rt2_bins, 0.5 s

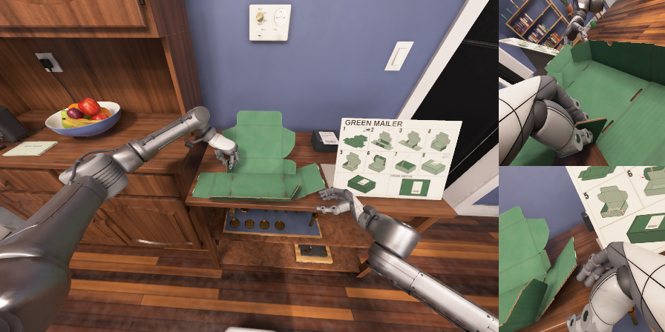R 579 -228 841, 34 79 -51, 92 -40 0, 54, tips 13 16 134, 25 86 136, 6 86 135, -12 86 132. L 728 130 859, 7 -11 -99, 20 98 -10, 0, tips 17 -40 133, 25 -53 135, 6 -54 134, -11 -53 131. Base. Camera 165 5 1365, 74 5 -67, 7 -100 0

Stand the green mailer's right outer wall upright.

0 143 157 154 127 129 125 122 128 128 128 128 128 128 128 128 128 128 128 128 128 128 128 128 128 128 255 128 128 129 128 128 128 128 128 128 128 128 128 128 128 128
